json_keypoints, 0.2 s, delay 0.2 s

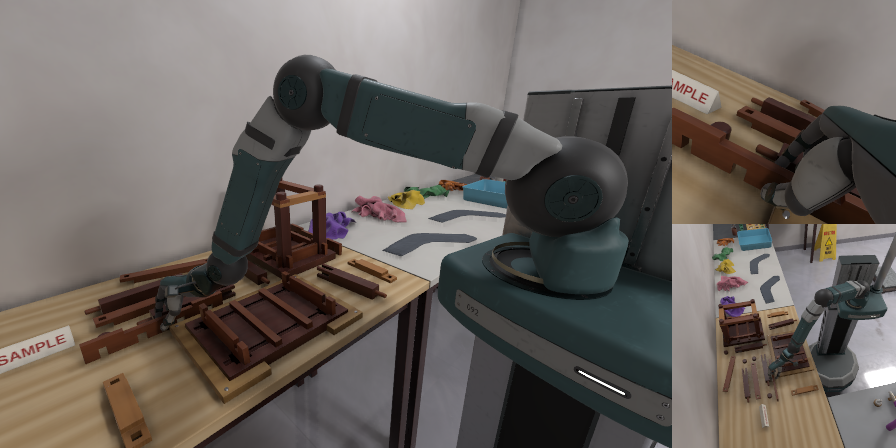R 471 -552 831, 44 -12 -89, 18 -96 22, 9, tips 15 29 124, 15 64 125, 6 44 74. Base. Camera 479 166 1267, -51 -79 -33, -84 55 0
{"arm": {"points": [418.7, -537.4, 938.5, 468.3, -538.1, 828.2, 473.7, -566.2, 834.7], "thumb": [14.8, 29.4, 124.5], "index": [15.2, 63.7, 125.2], "middle": [5.8, 43.6, 73.9]}, "base": [0.0, 0.0, 0.000]}

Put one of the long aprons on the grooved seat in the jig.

{"arm": {"points": [418.8, -537.1, 936.8, 468.9, -540.9, 827.3, 473.1, -562.9, 832.3], "thumb": [14.8, 34.4, 124.4], "index": [15.2, 59.7, 125.2], "middle": [5.7, 43.7, 74.0]}, "base": [-0.1, 0.0, 0.000]}
